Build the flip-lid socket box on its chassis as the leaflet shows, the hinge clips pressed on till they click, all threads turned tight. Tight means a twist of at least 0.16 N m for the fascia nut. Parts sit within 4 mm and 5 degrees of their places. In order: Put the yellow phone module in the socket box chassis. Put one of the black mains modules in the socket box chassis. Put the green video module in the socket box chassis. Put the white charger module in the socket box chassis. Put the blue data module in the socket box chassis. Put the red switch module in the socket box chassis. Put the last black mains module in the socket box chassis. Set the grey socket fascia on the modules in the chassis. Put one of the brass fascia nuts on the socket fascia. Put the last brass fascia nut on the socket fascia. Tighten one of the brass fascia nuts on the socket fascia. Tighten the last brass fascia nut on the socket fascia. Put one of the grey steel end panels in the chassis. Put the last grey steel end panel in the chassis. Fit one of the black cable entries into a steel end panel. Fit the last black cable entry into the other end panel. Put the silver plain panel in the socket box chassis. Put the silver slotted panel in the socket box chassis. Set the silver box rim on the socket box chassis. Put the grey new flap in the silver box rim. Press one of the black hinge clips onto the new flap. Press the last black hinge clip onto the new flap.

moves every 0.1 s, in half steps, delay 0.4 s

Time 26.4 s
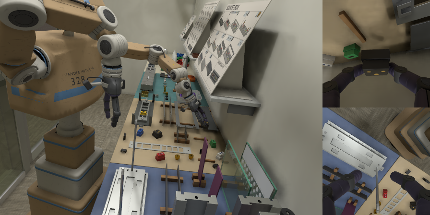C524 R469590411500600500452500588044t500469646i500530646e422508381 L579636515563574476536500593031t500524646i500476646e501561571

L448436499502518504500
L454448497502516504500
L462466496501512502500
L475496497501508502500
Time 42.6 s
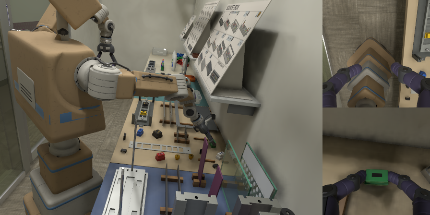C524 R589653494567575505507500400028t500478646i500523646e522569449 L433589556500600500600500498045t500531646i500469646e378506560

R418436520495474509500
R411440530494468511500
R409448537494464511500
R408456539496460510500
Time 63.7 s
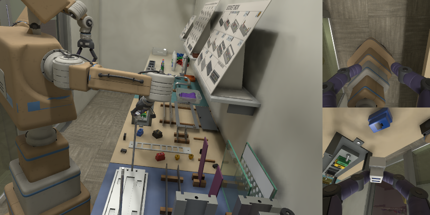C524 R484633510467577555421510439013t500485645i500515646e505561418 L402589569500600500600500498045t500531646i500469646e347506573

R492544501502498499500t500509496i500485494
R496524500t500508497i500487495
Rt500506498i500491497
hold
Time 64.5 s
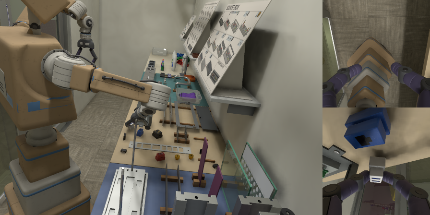C524 R478649513461574555427512432014t500484645i500515646e504571425 L402589569500600500600500498045t500531646i500469646e347506573

hold
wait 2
R497504499497500503500
R497510499495502504500
R497514499493502505500
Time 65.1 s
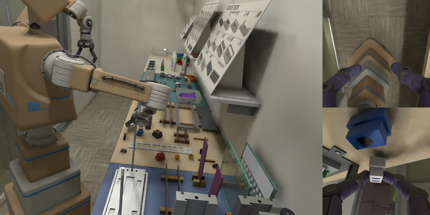C524 R478649513461574555427512432014t500484645i500515646e504571425 L402589569500600500600500498045t500531646i500469646e347506573

R498512501493500505500t500505498i500493497
Rt500502499i500498499
R499500498t500499500i500501500
Rt500497500i500503500
Rt500495500i500505500
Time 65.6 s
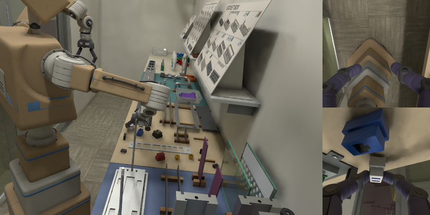C524 R478652513460575553427508433014t500484645i500515646e503572426 L402589569500600500600500498045t500531646i500469646e347506573

Rt500494500i500506500
hold
hold
R497494499i500501500
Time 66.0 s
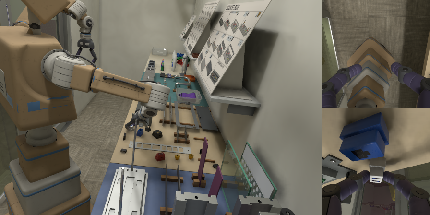C524 R478653513458575551427506432018t500483646i500517646e503573428 L402589569500600500600500498045t500531646i500469646e347506573

R498484496
R502472495
R504466494
R502466495
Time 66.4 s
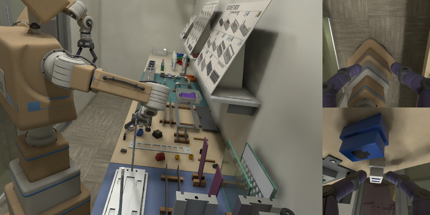C524 R478653513458575551427506432029t500477646i500523647e503573428 L402589569500600500600500498045t500531646i500469646e347506573

R500478496
R499490498
hold
hold
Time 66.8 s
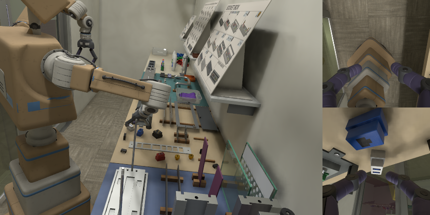C524 R479648512458575551427506432029t500477646i500523647e504570426 L402589569500600500600500498045t500531646i500469646e347506573

R497488499499490487500t500493500i500507500
R497478499501476476500t500491500i500509500
R496472502501464465500e501454534
R496474502499456460500i500505500e497448546
R496472502498450458500e494444554
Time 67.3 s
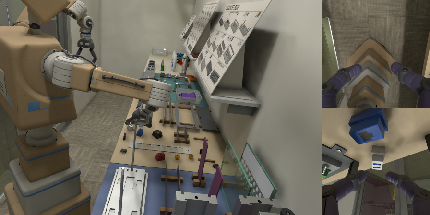C524 R479646512459575551427506432030t500477646i500523647e504569425 L402589569500600500600500498045t500531646i500469646e347506573

R494474502496448458500
R494478502495448461500
R494480502494446464500
R495482504490444465500
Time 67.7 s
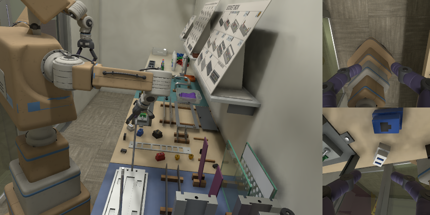C524 R479641512467585541452522415047t500468646i500531647e504561431 L402589569500600500600500498045t500531646i500469646e347507573

R493490505489444468500
R491500506488444470500
R491510506486442471500
R493516505485442474500
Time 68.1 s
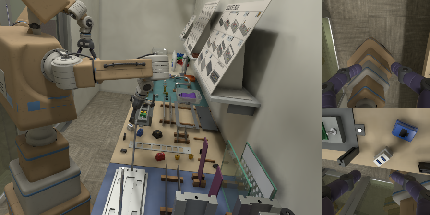C524 R479637512478594527495527404047t500468646i500532647e502551442 L402589569500600500600500498045t500531646i500469646e347506574

R495518504485444478500
R494520502486454482500
R494520502488466487500
R496512500493480494500
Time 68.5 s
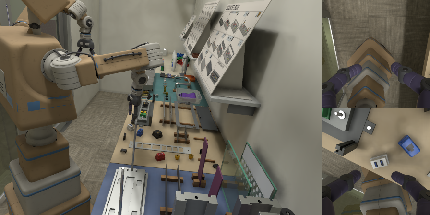C524 R478639514490599512539514409047t500468646i500532647e495544456 L402589569500600500600500498045t500531646i500469646e347506574

hold
hold
hold
hold
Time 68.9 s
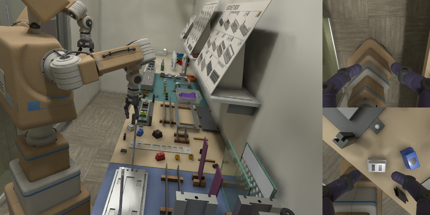C524 R477643514499600500566501425047t500468646i500532647e486544467 L402589570500600500600500498045t500531646i500469646e347506574

R501498497
hold
hold
R498498496
hold
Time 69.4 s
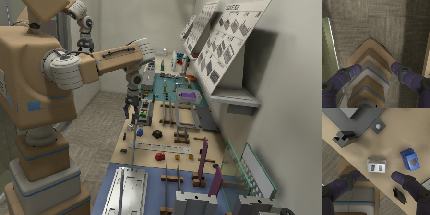C524 R477643514500600500567500426047t500468646i500532647e486544468 L402589569500600500600500498045t500531646i500469646e347506574

hold
R499508498
R499518498
R499528498499500498500
R498530496
R498526496
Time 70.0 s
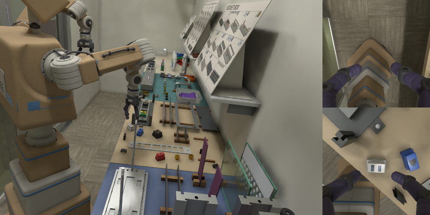C524 R477644514500600500567500426047t500468646i500532647e486544468 L402589569500600500600500498045t500531646i500469646e347506574

R498522496
R499512498
hold
hold
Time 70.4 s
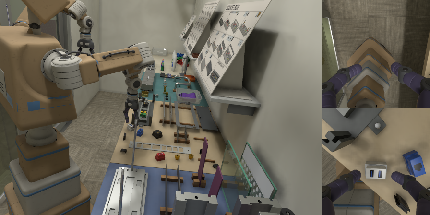C524 R477650514500600500567499426047t500468646i500532647e485548470 L402589570500600500600500498045t500531646i500469646e347506574

Rt500505500i500494500
Rt500511500i500488500
Rt500511500i500488500
Rt500501500i500497499
Rt500505498i500490497
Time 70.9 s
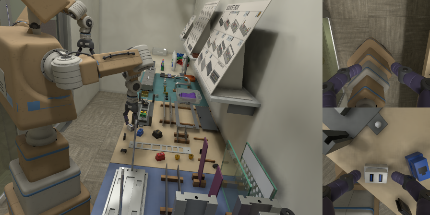C524 R477652514500600500567499426047t500468646i500532647e485550470 L402589569501600500600500498045t500531646i500469646e347506574

Rt500512496i500481493
Rt500517494i500477491
Ri500479492
Rt500516495i500477492
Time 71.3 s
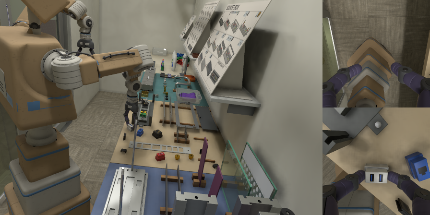C524 R477652514500600500567500426032t500475646i500524647e485550470 L402589569500600500600500498045t500531646i500469646e347506574

hold
hold
R498482496i500477491
R498466496500502500500
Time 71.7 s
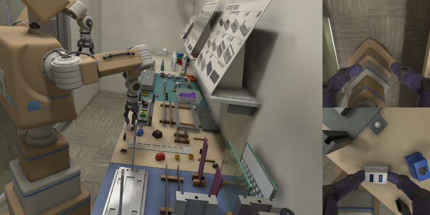C524 R477652514500600500567500426028t500477645i500522646e485550470 L402589569500600500600500498045t500531646i500469646e347506574

R499456498500510500500
R501454497500522500500
R503450497500538500500e501472491
R503446497500554500500e502470488
R503446497500560500500
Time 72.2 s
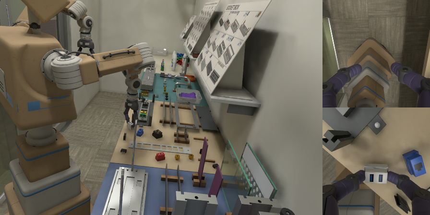C524 R477648514500600500566500425028t500477645i500522646e485548469 L402589569500600500600500498045t500531646i500469646e347506574

R503450497500560500500
R503450497500562500500
R504450498500562500500
R506448498500562500500
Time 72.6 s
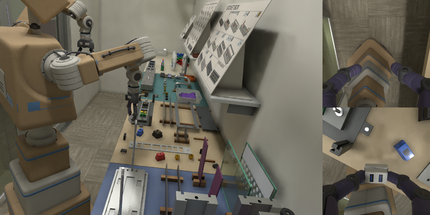C524 R478638514501600500540500408028t500477645i500522646e486542467 L402589569500600500600500498045t500531646i500469646e347507573

R505446496499558503500e491468495
R503452497499540503500e488466496
R503462497500524500500
R501478497
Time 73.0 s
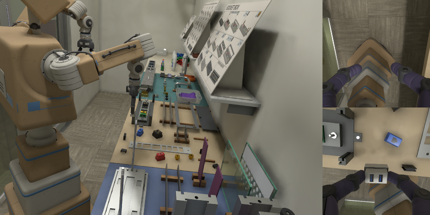C524 R479628514501600500497500400028t500477645i500522646e487538465 L402589569500600500600500498045t500531646i500469646e347506573

hold
hold
hold
B501502499
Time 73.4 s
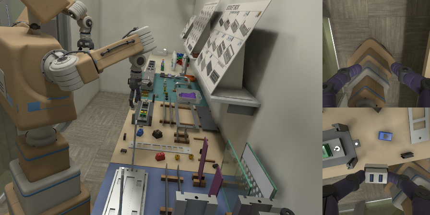C524 R480619514500600500470500404028t500477645i500522646e486532463 L402589569500600500600500498045t500531646i500469646e347507573

R498496496 B506508496
B513516491
R499498503 B520524486
B526532482
B531538479
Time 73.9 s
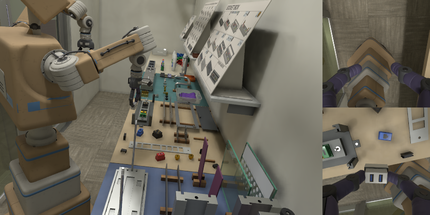C524 R480619514500600500470500404028t500477645i500522646e485531463 L402589570500600500600500498045t500531646i500469646e347507574

B536543475
B540548473
B544552471
B544552470
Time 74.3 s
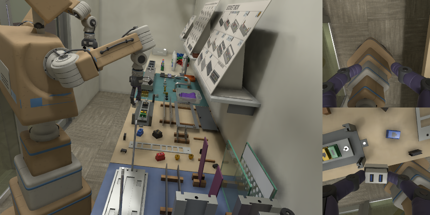C524 R481619522500600500467500406028t500477645i500522646e484531471 L405589581500600500600500494045t500531646i500469646e350507587

B544553469
B544553470
B541549473
B538545474
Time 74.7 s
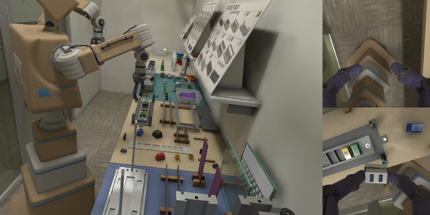C524 R484619540500600500460500408028t500477645i500522646e483531488 L413589604500600500599500486045t500531646i500469646e359507614

B533540477
B527533482
B521526485
B514517490
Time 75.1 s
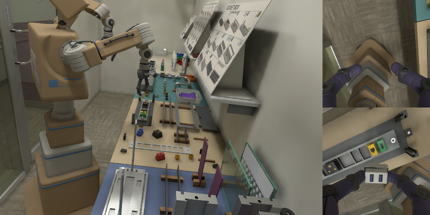C524 R488619559500600500452500412028t500477645i500522646e484531507 L423589629501600500597499478045t500531646i500469646e370507644

B507509495
hold
hold
hold
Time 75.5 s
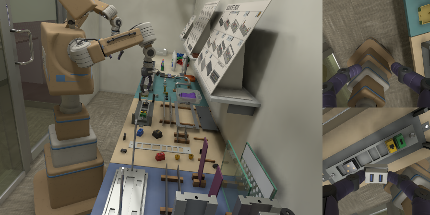C524 R492619571500600500447500415028t500477645i500522646e485531519 L431589645500600500596500472045t500531646i500469646e379506662

hold
hold
hold
hold
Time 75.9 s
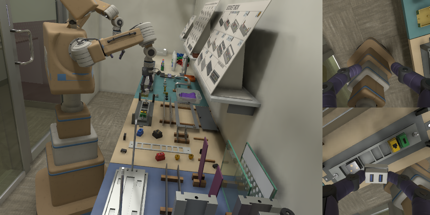C524 R493619572500600500446500416028t500477645i500522646e485531521 L432589647501600500596500471045t500531646i500469646e380506665

R498510496500510500500
R498526496500520500500
R498538496500536500500
R498542496502552499500
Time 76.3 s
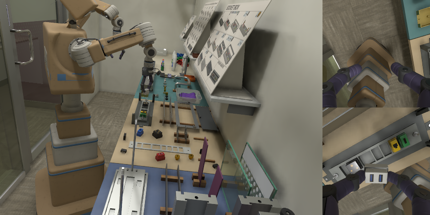C524 R493619573500600500446500416028t500477645i500522646e485531522 L432589647500600500596500471045t500531646i500469646e380507666

R498542494502560499500
R498540494500562500500
R498540496500562500500
R498540496500562500500
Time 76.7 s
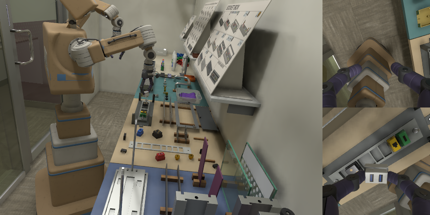C524 R493624573500600499435499424028t500477645i500522646e486535522 L432589647501600500596499471045t500531646i500469646e380507665

R498542496500560500500
R498542496502558499500e500522506
R498538496501542497500
R498532496499526498500
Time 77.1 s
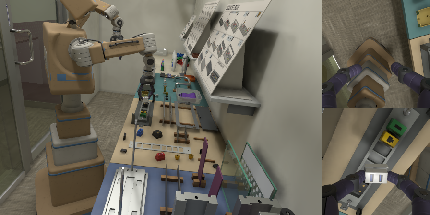C524 R493633572499600500408499460028t500477645i500522646e488543522 L432589647501600500596499471045t500531646i500469646e380507665

R497518497500512500500
hold
R499496498
hold
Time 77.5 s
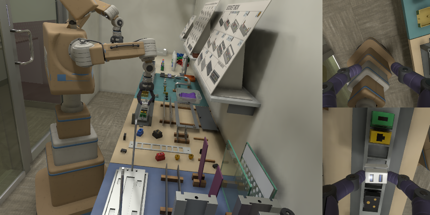C524 R493642572500600500400500498028t500477645i500522646e489549523 L432589647500600500596500471045t500531646i500469646e380507665

R499498498
R497506499
R498512501498500501500
R498514501
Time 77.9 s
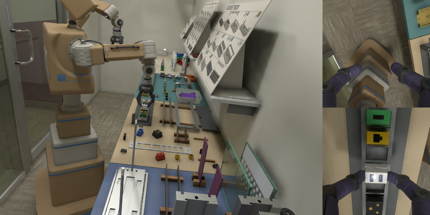C524 R493645572500600500400500503028t500477645i500522646e489551524 L432589647500600500596500471045t500531646i500469646e380507665

R499512498498500501500
R498514496
R498514496
R499508498
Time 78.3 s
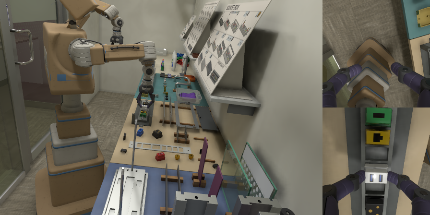C524 R493647572499600499400499503028t500477645i500522646e489552524 L432589647500600500596500471045t500531646i500469646e380507665

R499502498
hold
hold
Rt500512496i500483494
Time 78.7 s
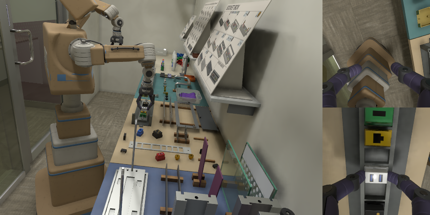C524 R493650572499600498400499503028t500477645i500522646e489554526 L432589647500600500596500471045t500531646i500469646e380507665

Rt500504499i500494499
Rt500499500i500501500
Rt500497500i500503500
Rt500495500i500505500
Rt500493500i500507500
Rt500495500i500505500
Rt500498500
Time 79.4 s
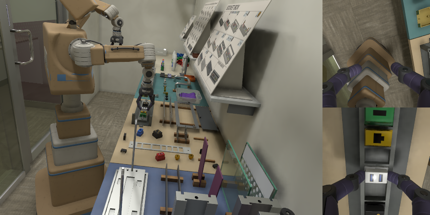C524 R493650572499600498400499503031t500476646i500524647e489555526 L432589647500600500596500471045t500531646i500469646e380507665

R497496499
R497484499
R497470499
R498464496
